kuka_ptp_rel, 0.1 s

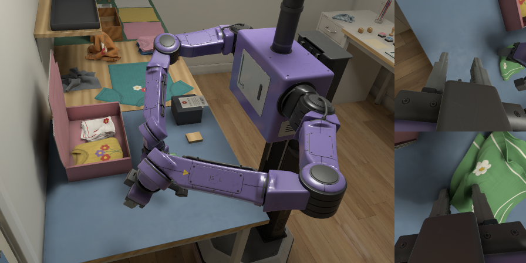R joints 89 5 67 79 -61 -83 150, 463 42 14, -5 -3 -100, -80 -60 6, 37. L joints 100 64 79 97 -51 -73 15, 571 254 187, 24 -42 -87, -57 -79 22, 39. Torso joints 729. Base. Camera 632 825 896, -28 -71 -64, -95 31 7

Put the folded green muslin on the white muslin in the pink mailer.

R: PTP_REL {A1 0.16, A2 0.09, A3 -0.17, A4 0.33, A5 0.12, A6 -0.09, A7 0.22}
R: GRIP(36.1)
